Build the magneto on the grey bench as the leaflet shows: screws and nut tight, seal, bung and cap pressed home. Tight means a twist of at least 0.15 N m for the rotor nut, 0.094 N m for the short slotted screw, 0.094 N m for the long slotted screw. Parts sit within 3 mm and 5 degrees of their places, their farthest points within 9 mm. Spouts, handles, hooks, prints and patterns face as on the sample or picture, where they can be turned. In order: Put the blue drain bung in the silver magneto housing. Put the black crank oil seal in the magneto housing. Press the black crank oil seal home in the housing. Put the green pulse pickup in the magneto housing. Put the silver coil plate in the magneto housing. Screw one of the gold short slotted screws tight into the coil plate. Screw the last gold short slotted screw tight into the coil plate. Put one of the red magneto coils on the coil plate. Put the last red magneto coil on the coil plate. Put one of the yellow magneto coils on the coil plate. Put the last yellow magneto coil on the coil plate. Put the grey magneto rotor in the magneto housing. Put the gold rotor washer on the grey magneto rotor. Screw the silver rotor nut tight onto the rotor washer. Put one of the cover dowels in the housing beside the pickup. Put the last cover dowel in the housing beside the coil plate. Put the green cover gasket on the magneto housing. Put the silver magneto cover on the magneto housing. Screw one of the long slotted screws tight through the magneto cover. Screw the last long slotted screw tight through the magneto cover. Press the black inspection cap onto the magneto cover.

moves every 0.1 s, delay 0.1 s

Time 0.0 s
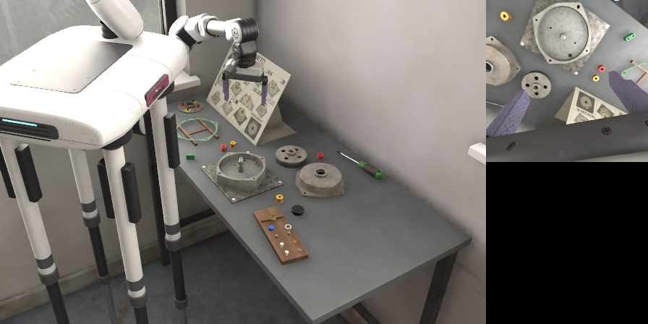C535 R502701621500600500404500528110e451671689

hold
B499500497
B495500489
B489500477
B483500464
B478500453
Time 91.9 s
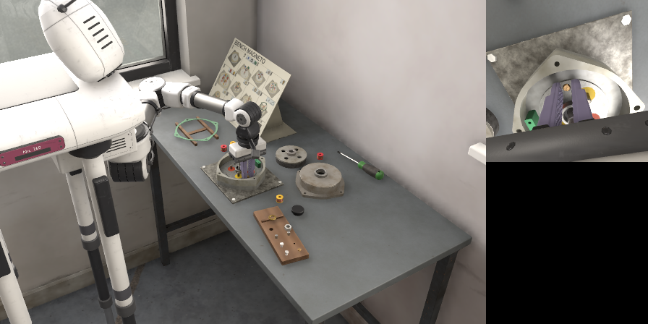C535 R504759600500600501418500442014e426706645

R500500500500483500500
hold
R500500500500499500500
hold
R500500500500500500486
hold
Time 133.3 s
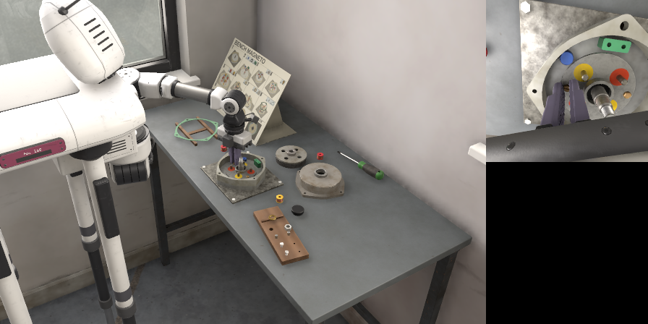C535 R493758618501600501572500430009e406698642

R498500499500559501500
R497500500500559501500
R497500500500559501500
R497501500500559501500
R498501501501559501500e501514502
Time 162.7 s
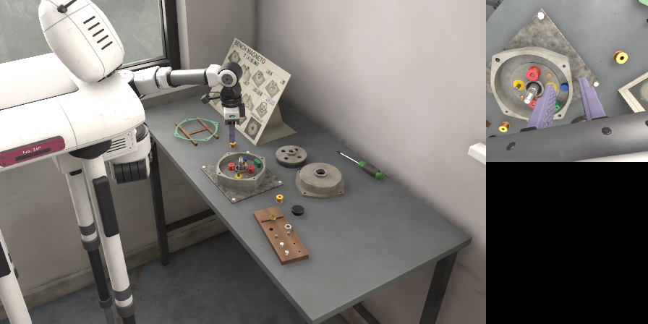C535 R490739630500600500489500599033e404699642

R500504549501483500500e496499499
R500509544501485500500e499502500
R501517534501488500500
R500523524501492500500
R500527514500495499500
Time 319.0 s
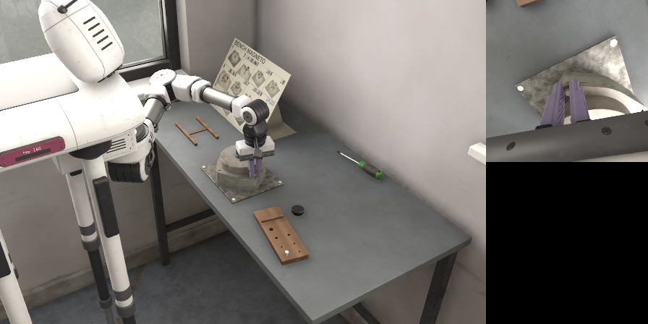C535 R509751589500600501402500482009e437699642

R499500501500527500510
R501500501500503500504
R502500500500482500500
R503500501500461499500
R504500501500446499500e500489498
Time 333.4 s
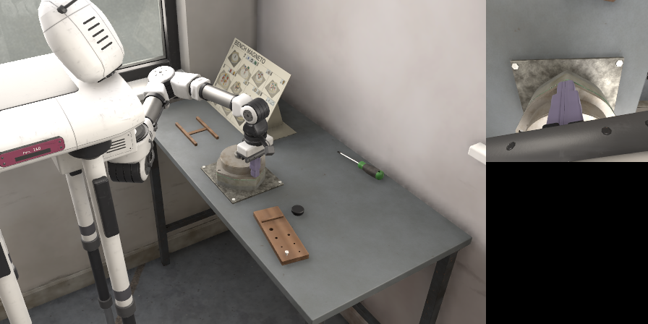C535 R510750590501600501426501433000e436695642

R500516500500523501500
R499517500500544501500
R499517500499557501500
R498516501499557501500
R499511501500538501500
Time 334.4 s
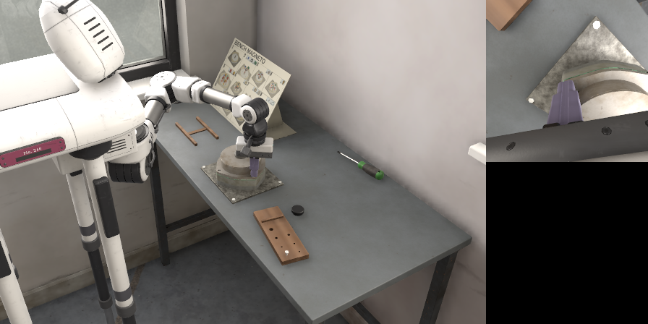C535 R509750590500600501400500510000e437700642

hold
R500499500
hold
hold
hold
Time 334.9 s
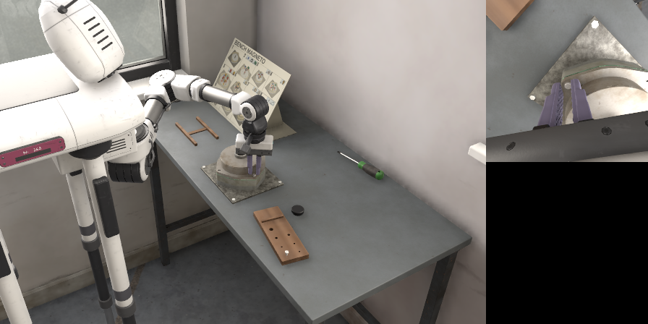C535 R509748590500600501400500510013e437699642

hold
R501499499500493500500
R501497499500486500500
R501495499500479500500
R502492498500477500500
R504479492500484500500
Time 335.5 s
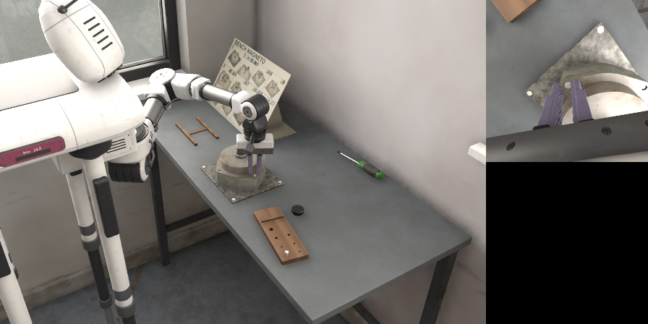C535 R509747590500600501400500493013e437697642

R505468483500495500500
R509471468500503500500
R513482454500506500506
R516493446500507500500
R517498444500507500500
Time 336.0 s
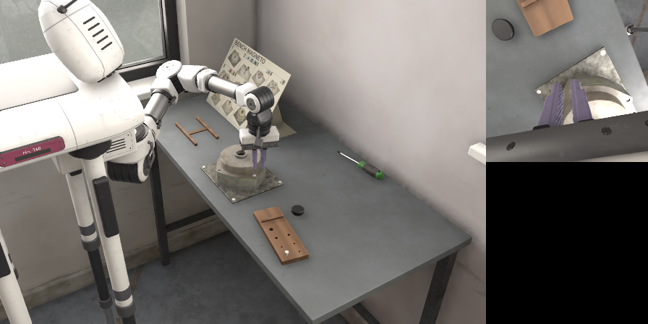C535 R513735577500600501401500483013e447688637

R516500444500507500500
R516500444499507500500
R516500444499507500500
R516501445500507500500
R516500445500507500500
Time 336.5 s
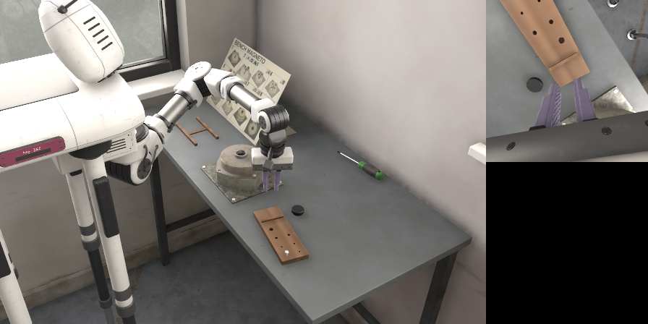C535 R521735549500600501400500495019e472684622

R516501445500506499500
R515504449499506499500
R513509456499506500500
R510516466499504500500
R508524476500503500500
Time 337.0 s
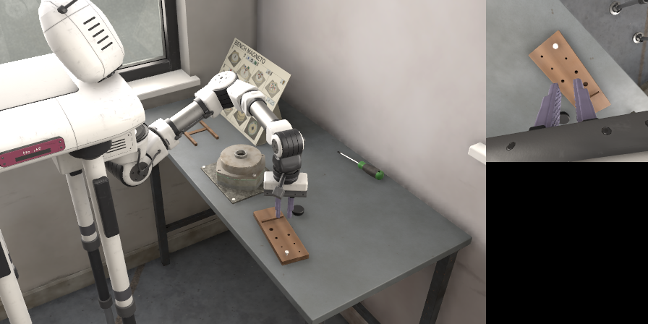C535 R528736522499600501400499507019e490683602

R505530486
R502532493500501499500
R500528497
R500520500
R500511500
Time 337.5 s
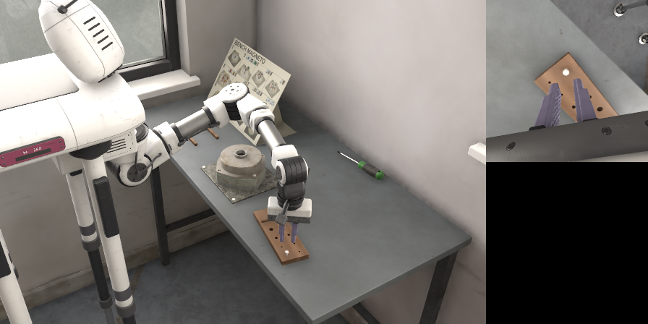C535 R531750514500600501400500510019e496689597

hold
hold
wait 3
R500499501
hold
hold
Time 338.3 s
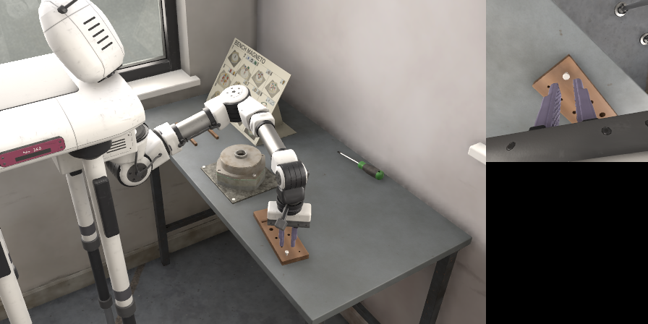C535 R531753514500600501400500510019e496690597

hold
R500507499
R500514499
R500517499
R500514500
R500508500
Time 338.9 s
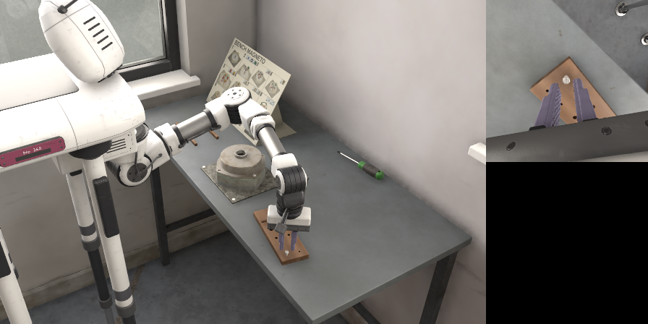C535 R531757514500600501400500510019e497692597

hold
R501501500
R500501500500500500481
R500500500
hold
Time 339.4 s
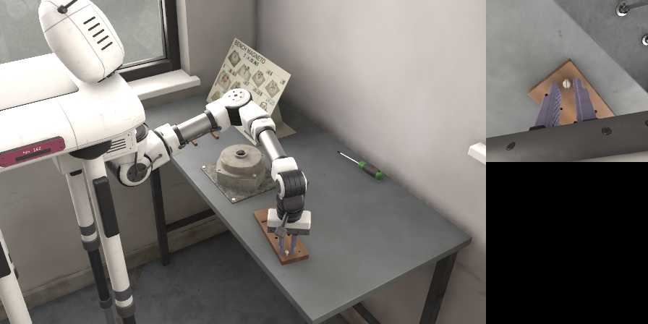C535 R531760514500600501400500510019e497693597

hold
hold
hold
R500494500
R500486500
R500472500
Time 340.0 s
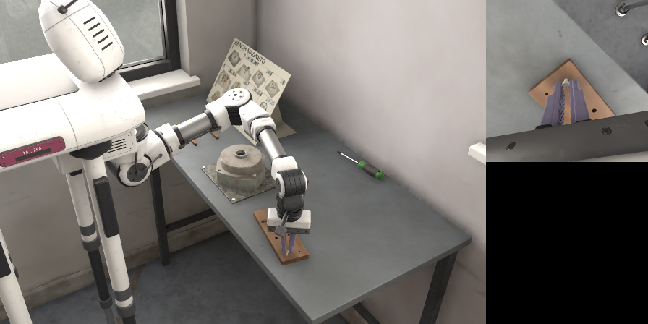C535 R531758514500600501400500510009e497693597

R500460501
R499451504
R496450510500498501500
R490458524500496501500
R485471538500494500500
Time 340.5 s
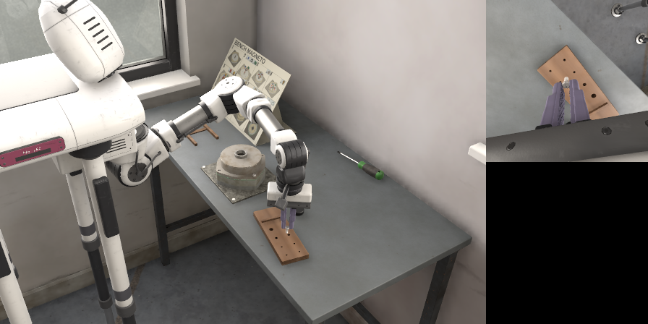C535 R530736517500600501400500508009e493684598

R481485547500492500500e468497540
R480495551500491500500
R479500552500491501500
R479501553500492501500
R479500552500492501500
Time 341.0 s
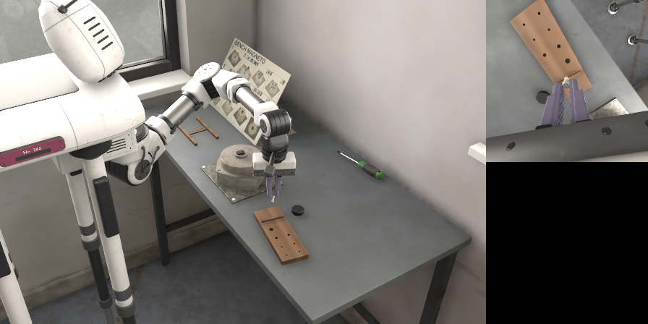C535 R520731542500600500400500494009e477681617

R479500552501491500500
R479500552501491500500
R479500552500492500500
R480500553500492501500
R480501553500491501500
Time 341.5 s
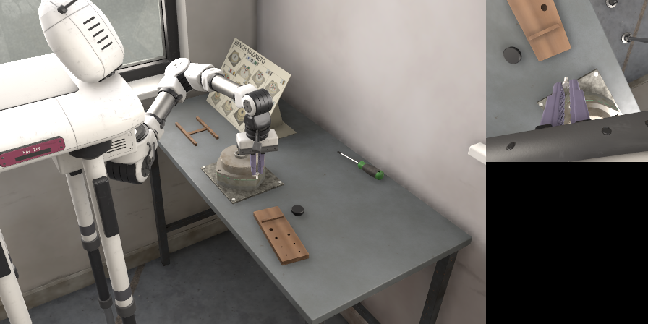C535 R509731569500600500402500479009e453685634

R480500552501491500500
R479500552501491500500
R479500552500491500500
R479500553500491500500e448497501
R480500553501492500500e450494498
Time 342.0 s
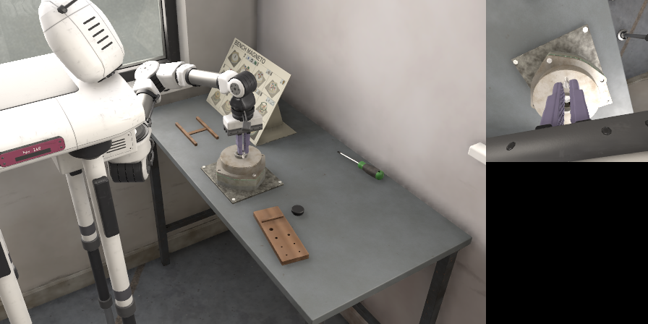C535 R499731596500600500407500463009e427691642

R480500552501492500500e457499497
R481502549500492500500
R482504546500492501500e467498494
R485511538501494501500e472494493
R489519529501495500500e479498495
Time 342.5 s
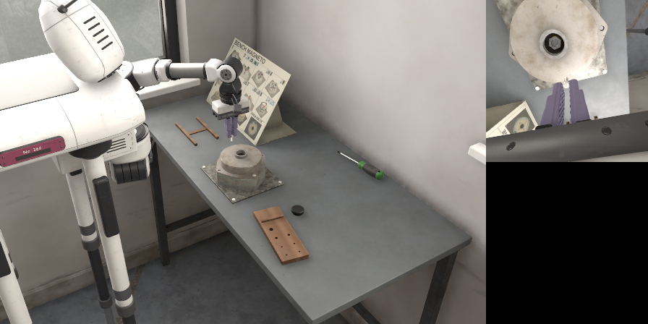C535 R489732622500600500413500451009e405691641

R494525516
R498527505
R500524500
R500518499
R500510500
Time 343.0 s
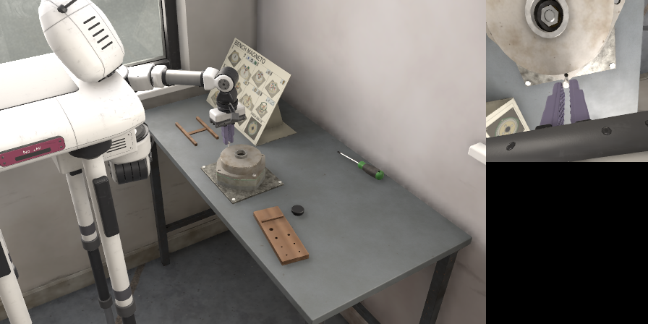C535 R487744627500600501415500448009e399693640

R500503500
hold
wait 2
R500501500
R500502501
R500505501
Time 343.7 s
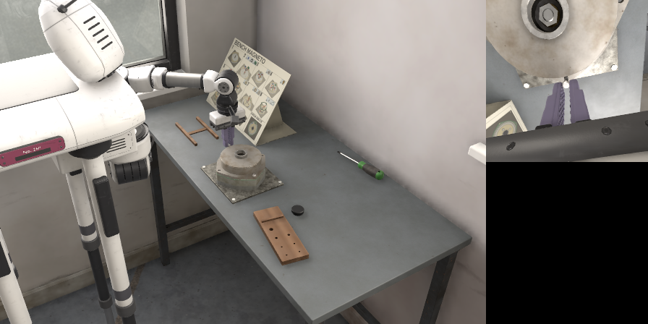C535 R487746627500600501415500448009e399695640

R500507500
R500508499
R500508500
R500508500
R500507500
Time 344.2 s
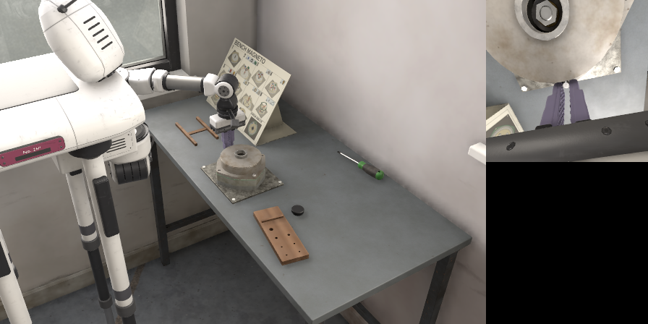C535 R487749627500600501415500448009e399696641

hold
hold
hold
hold
R501501500500510500500
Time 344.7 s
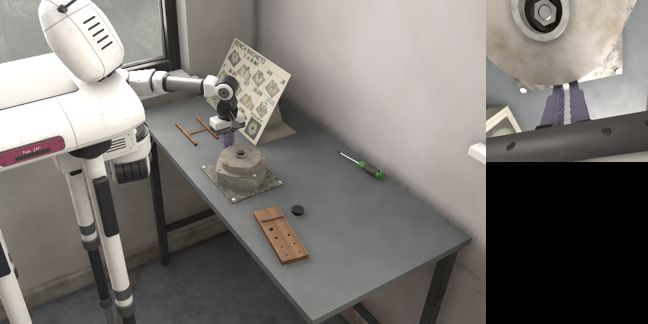C535 R487751627500600501415500448009e399697641

R501501500500522500500
R502501500500539500500
R502501500500551501500
R502501500500544500500
R502501500500527500510
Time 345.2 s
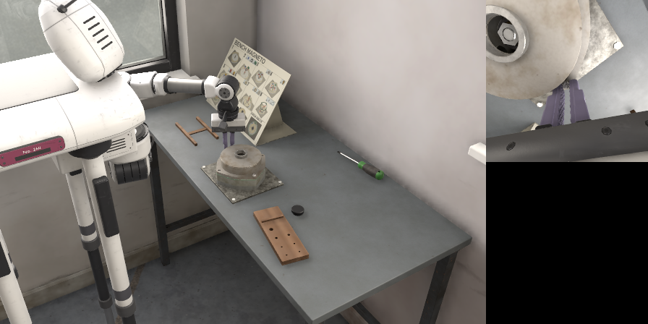C535 R488751628500600501400500503009e400700642

R501501500500506500504
R500501500500488500500
R499501500500465500500
R498501500500447500500
R497499499500438500500
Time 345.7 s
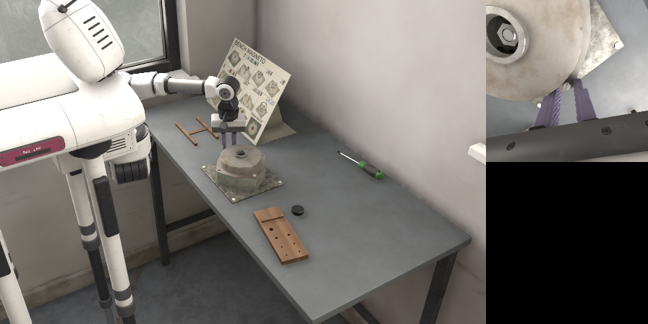C535 R488751628499600501401500484014e400700642

R496499498500437499500
R497500498500437499500
R498500498500440500500
R499500499500456500500
R499500499500475500500
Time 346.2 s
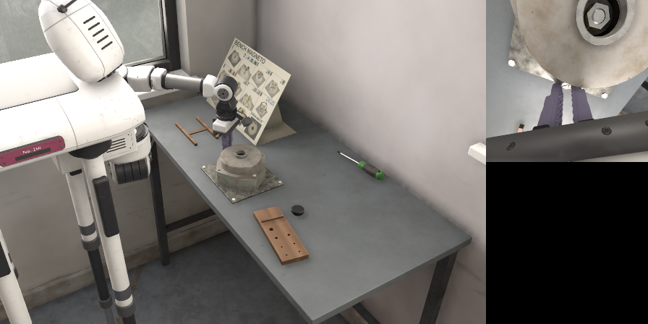C535 R486751627499600501467501406013e398692639

R499500499500489500500
hold
hold
hold
R501500501500511500487
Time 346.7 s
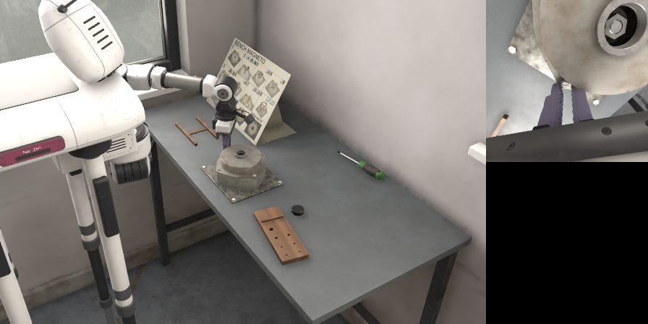C535 R486751626499600501481501402013e398690639

R501500502500523500500
R502500503500540500500
R502501502500554500500
R503501502500562500500
R503501502499563500500
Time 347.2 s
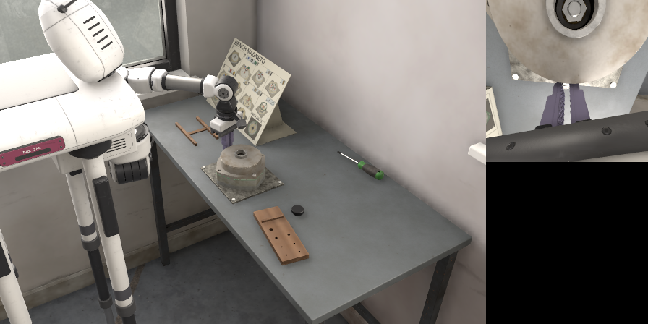C535 R487751627500600501427501432009e398694640

R504500501499563500500
R504500501500560500500
R503500500500546500500
R502500500500527500510
R501500500500503500504
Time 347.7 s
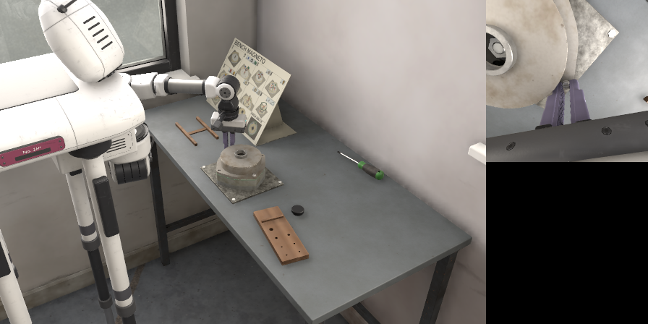C535 R488751628500600500402499521009e400702642

R500500500501482500500
R499500500501461500500
R498500500500446500500
R497500499500438499500
R496500499500436499500
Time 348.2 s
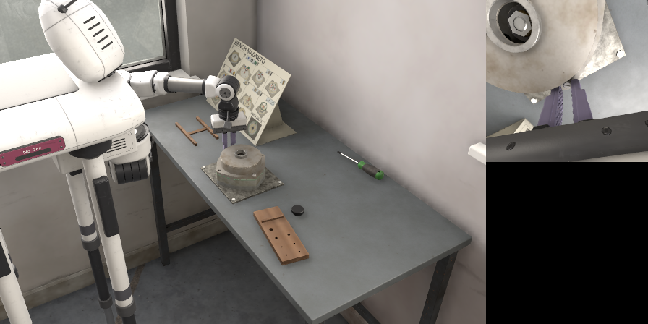C535 R488751628499600501406500467013e400699641

R497500498500437500500e496487496
R498500497500440500500
R499500498500454500500
R499500499500473500487
R500500500500497500500
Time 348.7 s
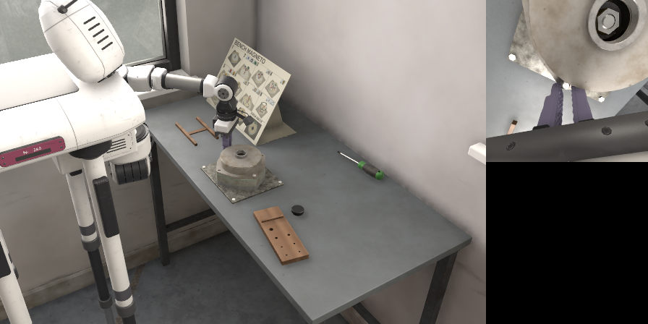C535 R486751627500600501473501404013e398692639

R500500501500517500500
R501500502500539500500
R502500502500554500500
R503500502500562500500
R503500502500563500500
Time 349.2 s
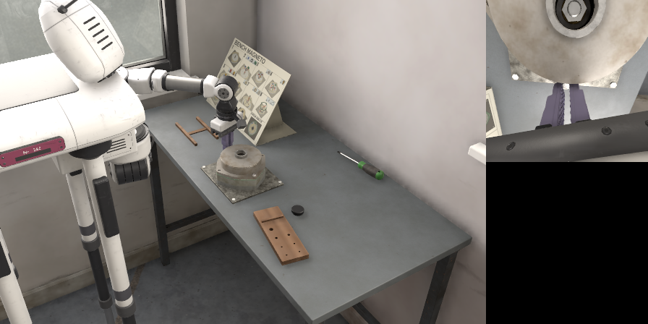C535 R487751627500600501427500432009e398695640

R504500501500563500500
R504500501500560500500
R503500500500546500500
R502500500500527500510
R501500500500503500504
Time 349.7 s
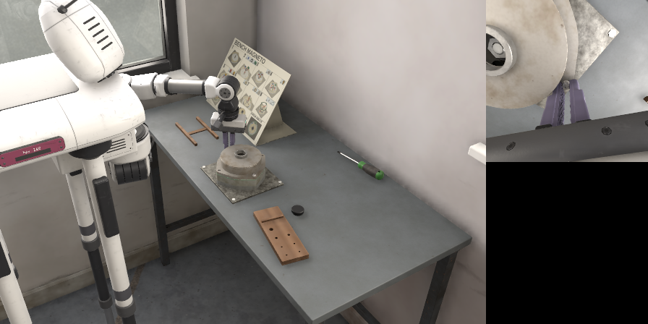C535 R488751628500600501402500521009e400702642

R500500500500482500500
R499500500500461500500
R497500500500446500500
R496500499500438499500
R497500499500437499500
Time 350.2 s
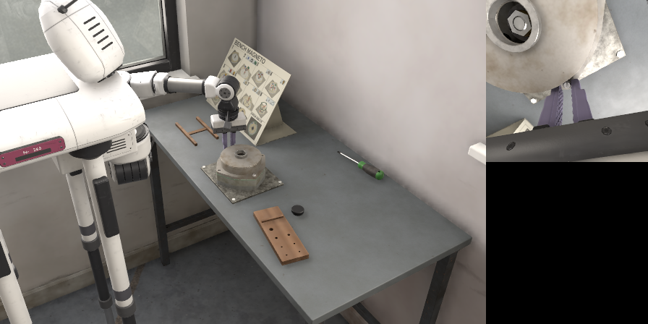C535 R487751628499600501406500467013e400699641

R498500498500437500500
R498500497500440500500
R498499498500454500500
R499500499500471500500
R500500499500486500500
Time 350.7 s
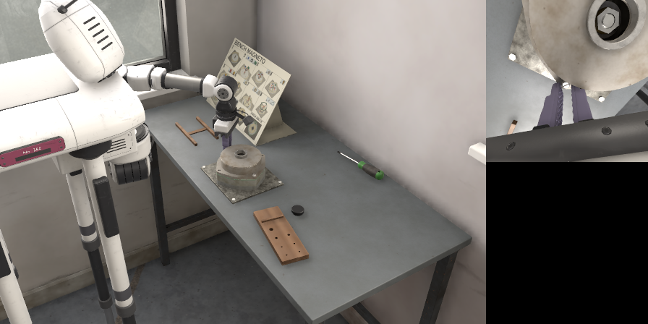C535 R486751627500600501473501404013e398691639

hold
hold
hold
R500500501500511500487
R500500502500523500500
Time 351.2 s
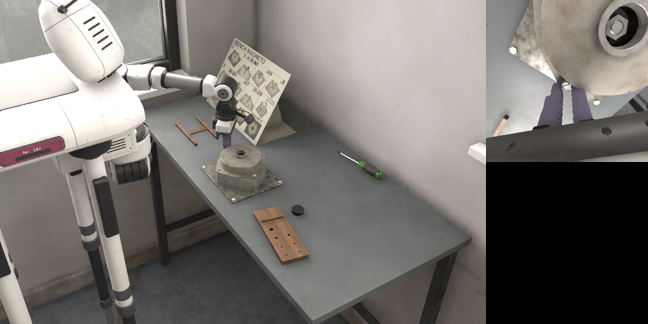C535 R486751627500600501480501402013e398690639

R501500502500540500500
R502500502500554500500
R503500503500562500500
R503500502500563500500
R504500501500563500500
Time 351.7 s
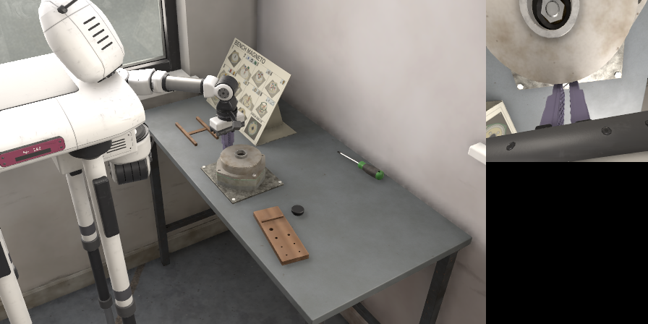C535 R487751628500600501413500450009e398696641

R504500501500560501500
R503500500500546500500
R502500500500527500510
R501500500500503500504
R500500501500482500500
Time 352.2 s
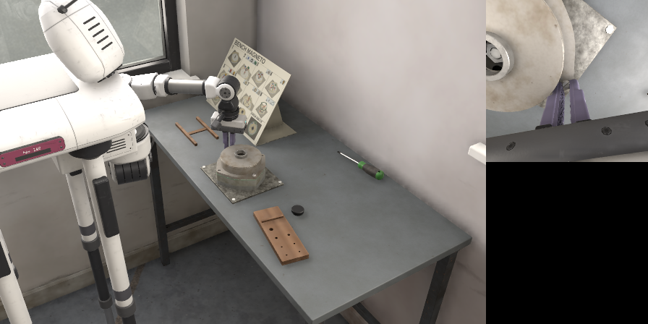C535 R488751628499600501403499525009e400702642

R498500500500461500500e497496499
R497500500500446499500
R497500499500438499500
R497500498500437500500
R497500497500437500500
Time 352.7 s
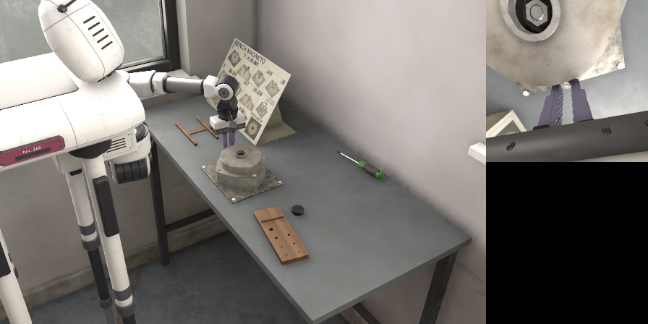C535 R487751628500600501416500447013e399699641

R498500498500440500500
R498500498500454500500
R499499499500473500487
R500500500500497500500
R501500501500517500500
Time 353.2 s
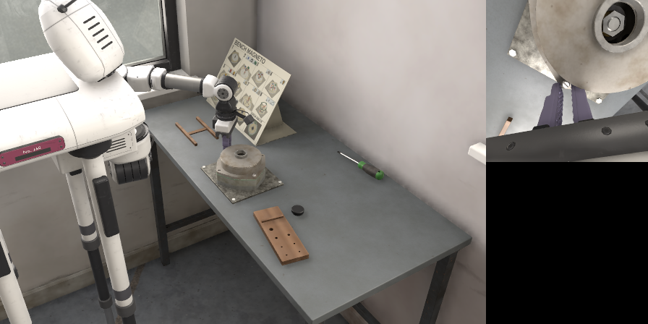C535 R486751627500600501477501403013e398692639

R501500502500539500500
R502500503500554500500
R503500503500562500500
R503500502500563500500
R504500501500563500500
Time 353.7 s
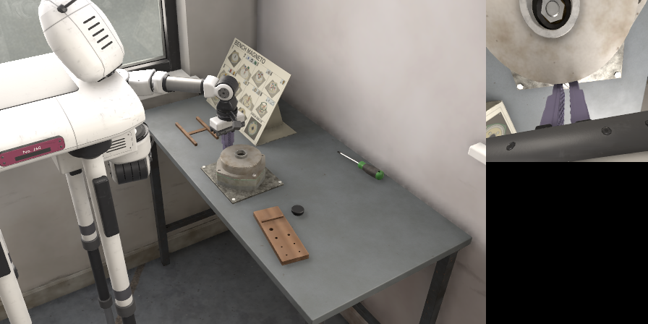C535 R487751628500600501413500450009e398697641

R504500501500560500500
R503500500500546500500
R502500500500527500510
R501500500500503500504
R500500501500482500500
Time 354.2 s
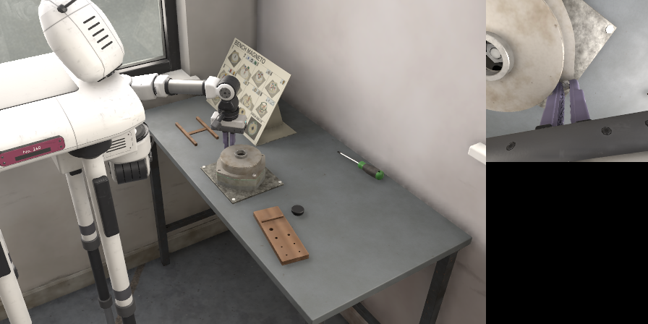C535 R488751628500600501403499525010e400703642

R498500500500461500500
R497500500500446500500
R496500499500438500500
R497500498500437500500
R498500497500437499500
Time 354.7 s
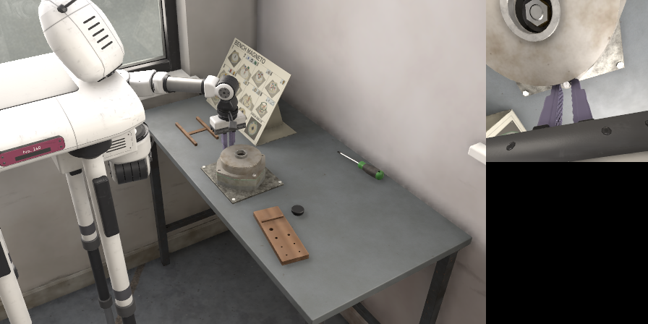C535 R487751628499600500416500447013e399698641

R498500497500440500500
R498500498500454500500
R499500499500471500500
R500500500500487500500
R500500500500496500500
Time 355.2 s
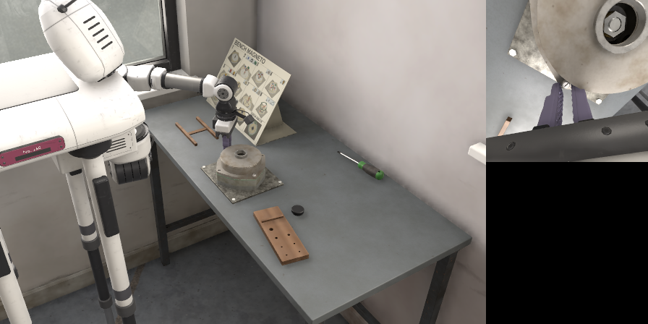C535 R486751627500600501479500402013e398691639

hold
hold
hold
R500500500500510500487
R501500501500522500500
R501500502500540500500
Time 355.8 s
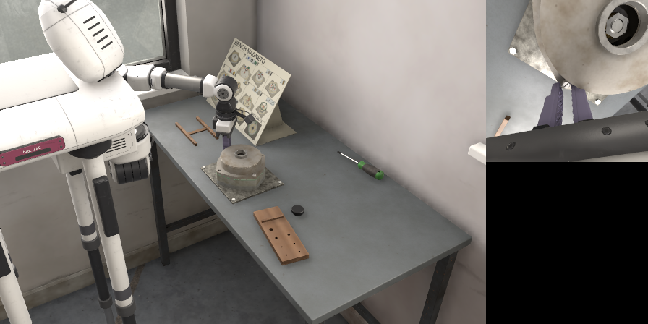C535 R486751627500600501476501403013e398691639

R502500503500554500500
R502500503500562500500
R503500502500563500500
R504500502500563500500
R504499501500560500500
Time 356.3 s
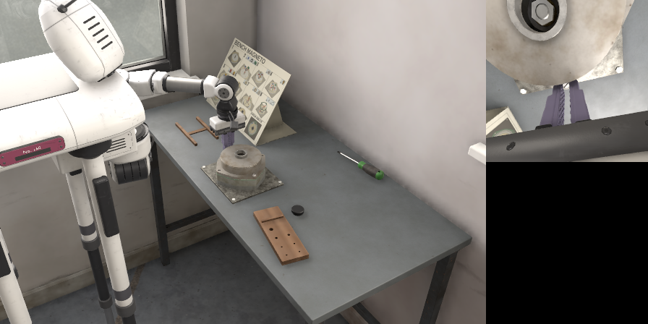C535 R487751628500600500408500460009e399698641

R503499501500546500500
R502499500500527500510
R501499501501503500504
R500499501501482499500
R499499501500461499500
